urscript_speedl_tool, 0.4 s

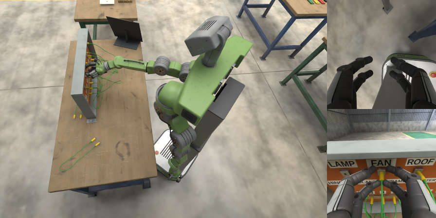R -468 998 839, -94 32 -14, -14 0 99, 22, tips 18 -19 147, 18 19 147, -18 9 144, -18 -9 144. L 224 1542 227, 15 96 -25, -78 27 57, 40, tips 18 28 147, 18 -28 147, -18 -28 147, -18 28 147. Base. Camera 2112, 7 87 49, 100 -8 0

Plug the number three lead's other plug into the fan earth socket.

speedl(in_tool([-0.002, 0.000, -0.003, 0.00, 0.00, 0.00]), a=5) # right
rq_move(211) # right
set_thumb([0.000, 0.000, 0.000]) # right
set_index([0.000, 0.000, 0.000]) # right
set_middle([0.000, 0.000, 0.000]) # right
set_ring([0.000, 0.000, 0.000]) # right
speedl(in_tool([0.000, 0.000, 0.000, 0.00, 0.00, 0.00]), a=5) # left
rq_move(173) # left
set_thumb([0.000, 0.000, 0.000]) # left
set_index([0.000, 0.000, 0.000]) # left
set_middle([0.000, 0.000, 0.000]) # left
set_ring([0.000, 0.000, 0.000]) # left
set_base([0.000, 0.000, 0.000])
